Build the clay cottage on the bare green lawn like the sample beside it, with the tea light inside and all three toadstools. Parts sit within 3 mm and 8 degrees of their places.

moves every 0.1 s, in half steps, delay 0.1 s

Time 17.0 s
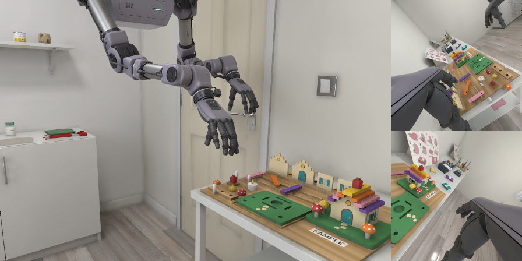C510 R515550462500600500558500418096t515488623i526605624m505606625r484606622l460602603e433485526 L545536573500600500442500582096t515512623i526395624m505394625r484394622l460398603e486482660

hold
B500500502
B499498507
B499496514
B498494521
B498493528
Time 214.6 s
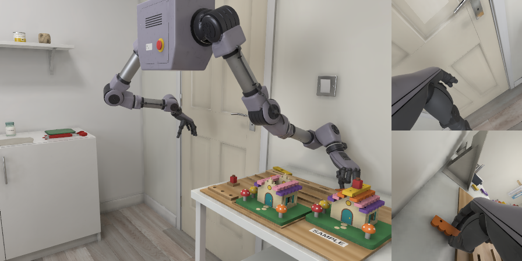C510 R640603515493599490536493407018t515530625i522562626m505563626r489540566l473538559e560532520 L486585673499600500419500441096t515512623i526395624m505394625r484394622l460398603e398524616

Rr500500497l500500497
Rt501509498r500500497
Rr500500497l500500498
Rr500500497l500500498
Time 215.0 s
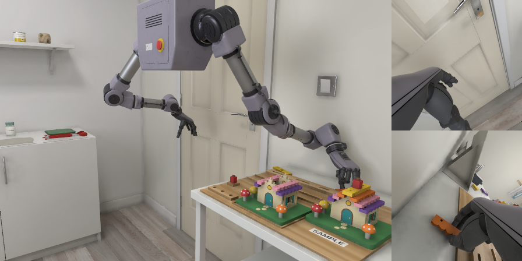C510 R640603515493599490536493407017t515531624i522563625m505563625r489540561l473538556e560532520 L486585673499600500419500441096t515512623i526395624m505394625r484394622l460398603e398524616

hold
R497498503r500501497l500501498
R494488502
R490462498r500501498l500501498
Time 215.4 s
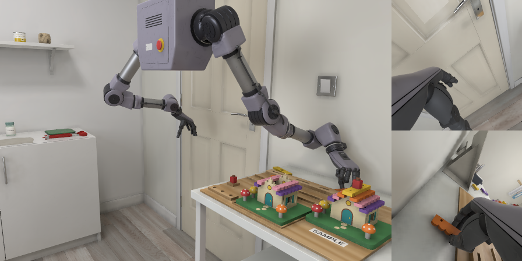C510 R640603516493599490536493407017t515531624i522562625m505563625r488541558l473538554e560533520 L486585673499600500419500441096t515512623i526395624m505394625r484394622l460398603e398524616

R478440490502498499500
R444432474502494499500r500501499l500501498
R408438462502492499500
R383450455502492499500
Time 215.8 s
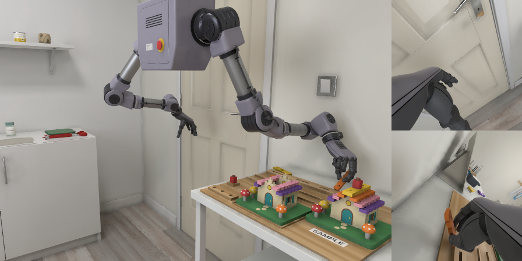C510 R630589512495600491539494408014t515532624i522563625m505559624r488542556l472539551e546540508 L486585673499600500419500441096t515512623i526395624m505394625r484394622l460398603e398524617

R379460453502490499500
R378460451503490497500
R378460451503490497500
R375460451503490497500
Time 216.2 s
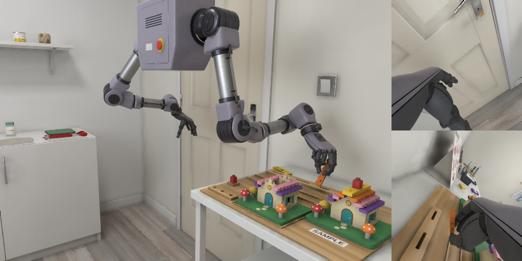C510 R609581503498600493544495410014t514532624i522563625m505559624r488542556l472540551e529543494 L486585673499600500419500441096t515512623i526395624m505394625r484394622l460398603e398524617

R375462451503488497500
R378462451503488497500
R376462450503490497500
R378468451503492497500
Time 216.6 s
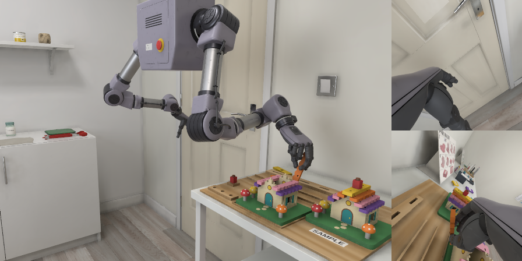C510 R581572492501600495552495415014t514532624i522563625m505559624r488542556l472540551e498535472 L486585673499600500419500441096t515512623i526395624m505394625r484394622l460398603e398524617

R383480455503492497500
R412510467503494500500
R442534478503496500500
R474536491
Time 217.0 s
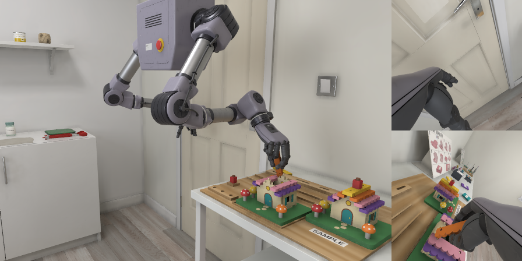C510 R563572485502600497555497417009t515536623i522561625m505559624r488542556l472540551e479523464 L486585673499600500419500441096t515512623i526395624m505394625r484394622l460398603e398524617

R492522496i500498500m500499500r500501500l500501500
R500510500
Rt499494502i500503501m500501501r500498510l501498509
Ri500503501
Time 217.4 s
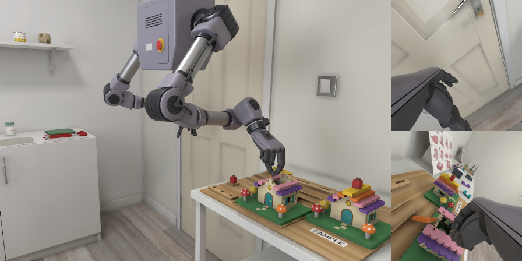C510 R561576484502600498556497417005t515538623i521558624m505558624r488542559l473539553e475521464 L486585673499600500419500441096t515512623i526395624m505394625r484394622l460398603e398524616

Rt500500501i500500501m500499500r500498507l500499505
Rt500500501i500499500m500499500l500500501
R500500500t500502500
Rt500499500
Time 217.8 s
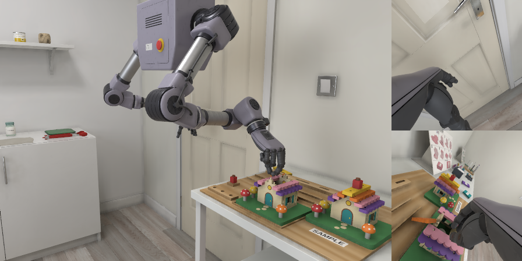C510 R561576484502600498556497417007t515536624i521558625m505558625r489540566l473538559e475521464 L486585673499600500419500441096t515512623i526395624m505394625r484394622l460398603e398524616

hold
Rt500497500i500502500m500502500
R500494500t500494500i500505500m500505500
R501488502t500492500i501508500m500508500
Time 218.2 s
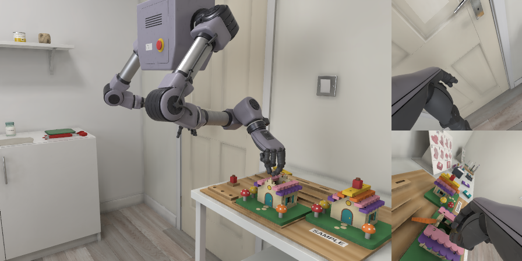C510 R561576484502600498556497417012t515533624i522560625m505560625r489540566l473538559e475521464 L486585673499600500419500441096t515512623i526395624m505394625r484394622l460398603e398524616

R508470506500498500500t500491500i501509500m500509500
R519456516500494500500
R545462541500484500500
R573480564500476500500
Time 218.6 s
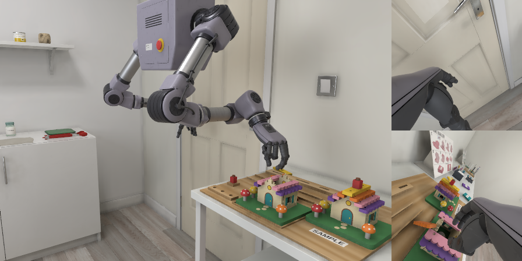C510 R563569486502600498558497419029t515525624i522569625m505569625r489540566l473538559e477522464 L486585673499600500419500441096t515512623i526395624m505394625r484394622l460398603e398524616

R588496580501470502500
R590502581501466502500
R588504580501462502500
R590506581501460502500
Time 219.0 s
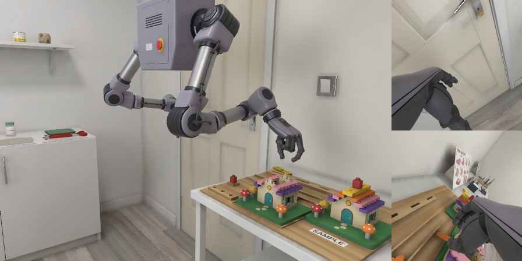C510 R581568502502600499575498434030t515525624i522569625m505569625r489540566l473538559e489535478 L486585673499600501419500441096t515512623i526395624m505394625r484394622l460398603e398524616

R592504582503460500500
R592504582503458500500
R590504581500458500500
R590506581500460500500
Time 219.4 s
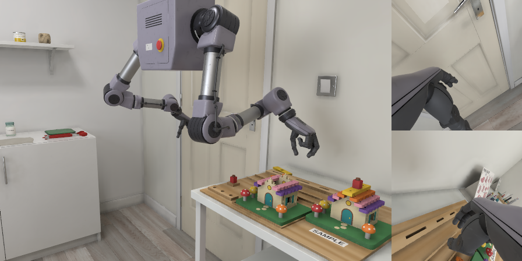C510 R599569519501600500591500458030t515525624i522569625m505569625r489540566l473538559e505542490 L486585673499600501419500441096t515512623i526395624m505394625r484394622l460398603e398524616

R590506581503464500500
R586504577503470500500
R573504564500476500500
R557504552500482500500
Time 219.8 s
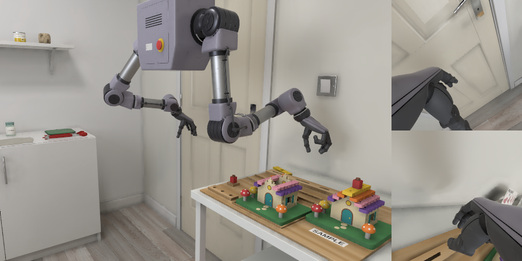C510 R619570537500600500599500483030t515525624i522569625m505569625r489540566l473538559e525544505 L486585673499600501419500441096t515512623i526395624m505394625r484394622l460398603e398524616

R534502531502490499500
R517500514502496499500
R504502505
hold
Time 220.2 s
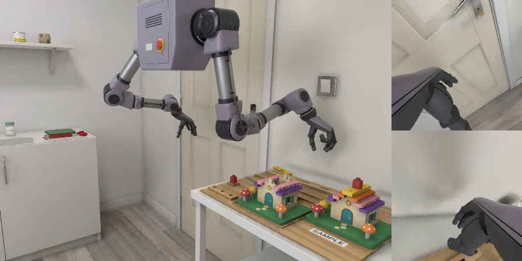C510 R624571542500600501599500488030t515525624i522569625m505569625r489540566l473538559e530544508 L486585673499600500419500441096t515512623i526395624m505394625r484394622l460398603e398524616

hold
hold
hold
B494503500
B482509500
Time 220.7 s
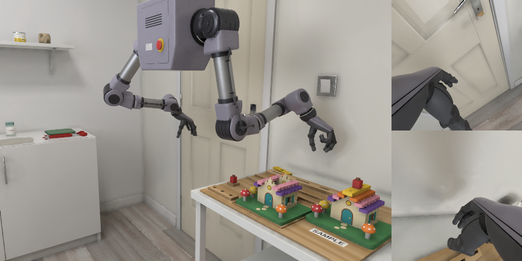C510 R624571542500600501599500488030t515525624i522569625m505569625r489540566l473538559e529544508 L486585673499600500419500441096t515512623i526395624m505394625r484394622l460398603e397524616

B468516500
R492504499 B457521501
B448525501
B444527501
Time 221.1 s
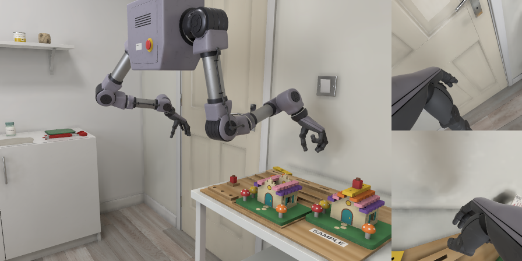C510 R612571540500600501599500488030t515525624i522569625m505569625r489540566l473538559e517544506 L474585671499600500419500441096t515512623i526395624m505394625r484394622l460398603e386524614

B445527500
B450525500
R503498500 B457521500
B470515501
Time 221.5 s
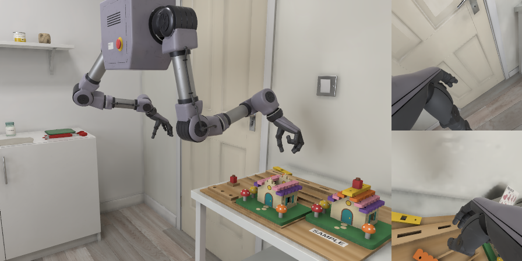C510 R586571536500600501599500488030t515525624i522569625m505569625r489540566l473538559e492544502 L448585667499600500419500441096t515512623i526395624m505394625r484394622l460398603e361524610

B484508501
hold
hold
hold
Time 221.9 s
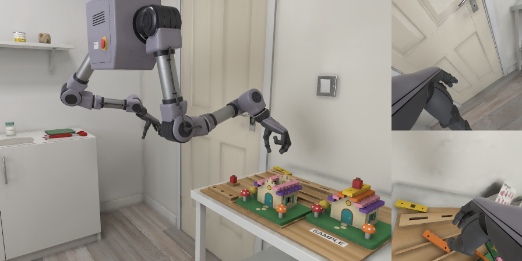C510 R577571535500600501599500488030t515525624i522569625m505569625r489540566l473538559e483544500 L438585665499600500419500441096t515512623i526395624m505394625r484394622l460398603e351524608

hold
hold
hold
hold
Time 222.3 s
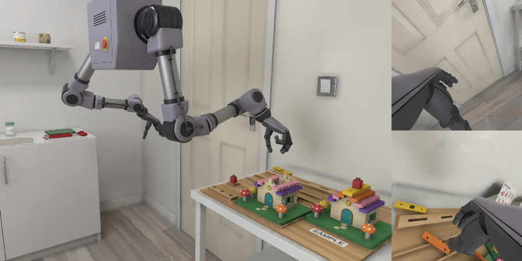C510 R578571535500600501599500488030t515525624i522569625m505569625r489540566l473538559e483544501 L439585665499600500419500441096t515512623i526395624m505394625r484394622l460398603e352524608

R500506500
R500518500
R500546500
R502572499
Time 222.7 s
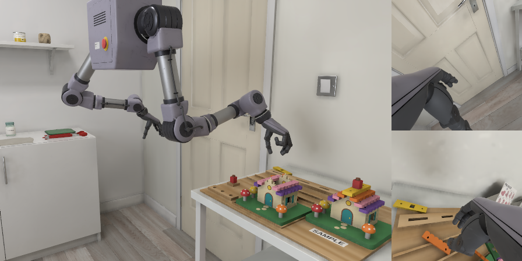C510 R578575535500600501599500488030t515525624i522569625m505569625r489540566l473538559e483544500 L439585665499600500419500441096t515512623i526395624m505394625r484394622l460398603e352524608

R502582499
R502576499
R500552500
R500528500
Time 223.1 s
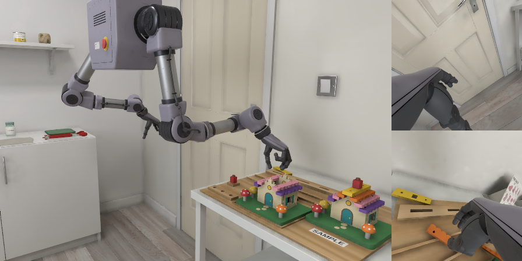C510 R578590534500600501599500488030t515525624i522569625m505569625r489540566l473538559e481544500 L439585665499600500419500441096t515512623i526395624m505394625r484394622l460398603e352524608

R500510500
hold
hold
hold
R500508500499500498500
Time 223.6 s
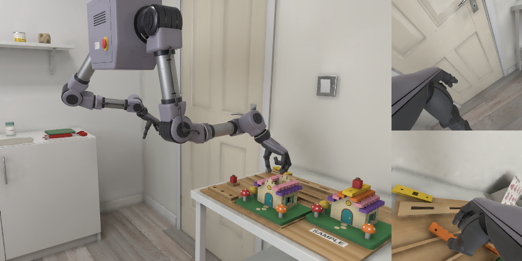C510 R578591534500600501599500488030t515525624i522569625m505569625r489540566l473538559e481544500 L439585665499600500419500441096t515512623i526395624m505394625r484394622l460398603e352524608

R500520500
R498532501
R498536501
R500532500
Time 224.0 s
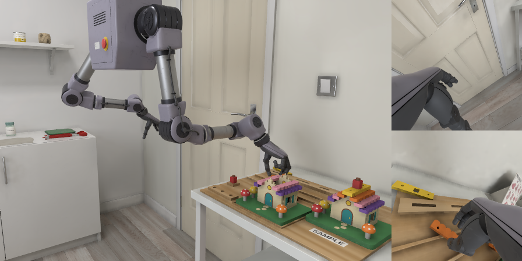C510 R578597535500600500599500488030t515525624i522569625m505569625r489540566l473538559e480544500 L439585665499600500419500441096t515512623i526395624m505394625r484394622l460398603e352524608

R500524500
R500514500
R500508500
hold
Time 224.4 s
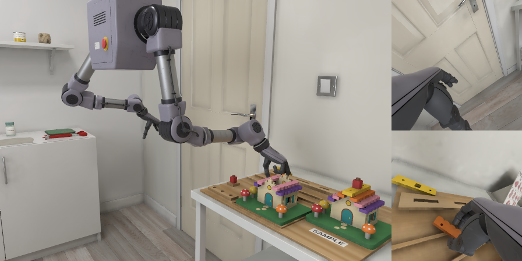C510 R578601535501600500599499488030t515525624i522569625m505569625r489540566l473538559e481544500 L439585665499600500419500441096t515512623i526395624m505394625r484394622l460398603e352524608

hold
hold
Rt500504500i500498500m500497500
Rt500507500i499495500m500494500
Rt500510500i499492500m500501500
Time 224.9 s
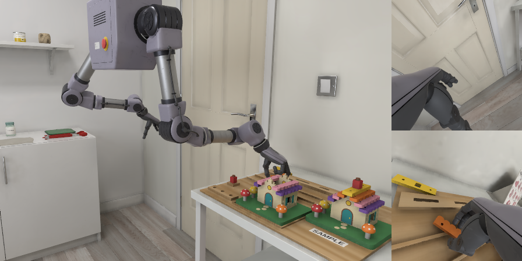C510 R578601535501600500599499488027t515526624i522568625m505569625r489540566l473538559e481544500 L439585665499600500419500441096t515512623i526395624m505394625r484394622l460398603e352524608

Rt500504500i499491500
Rt500499500i500501500m500499500
Rt501503498i500500499m500495499
Rt502509498i500498499m500493499r500500497l500500498
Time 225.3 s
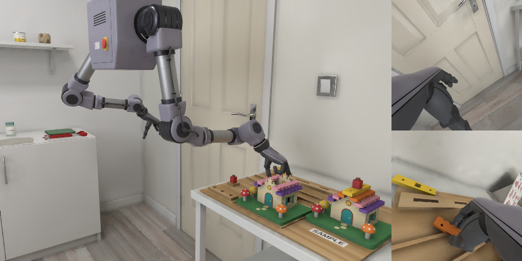C510 R578601534501600500599499488022t514530625i522564625m505569626r489540566l473538559e481544500 L439585665499600500419500441096t515512623i526395624m505394625r484394622l460398603e352524608

Rt501505499i500498500m500495499
Rt500504499i500497499r500500497l500500497
Rt500504499i500495499r500500497
Rm500495498l500500498
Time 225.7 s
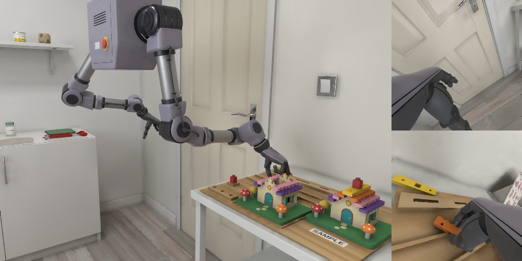C510 R578601535501600500599499488018t515533624i522565625m505568626r489540562l473538556e481544500 L439585665499600500419500441096t515512623i526395624m505394625r484394622l460398603e352524608

Rt501505499r500500497l500500498
Rr500501497l500500498
R497498500l500501498
R497494500r500501498l500501498
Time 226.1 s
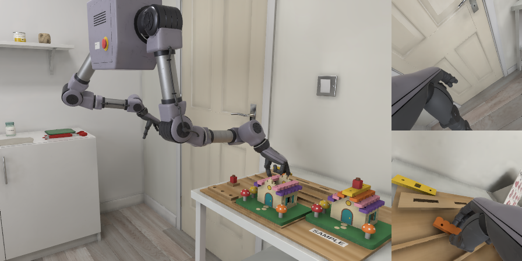C510 R578601535501600500599499488018t514533624i522565626m505568626r489540559l473538554e481544500 L439585665499600500419500441096t515512623i526395624m505394625r484394622l460398603e352524608

R499476498500504500500r500501498l500501498
R499450498500510500500i500495498
R500420494500518500500m500497500r500501500l500501499
R498396486502530499500t501506498
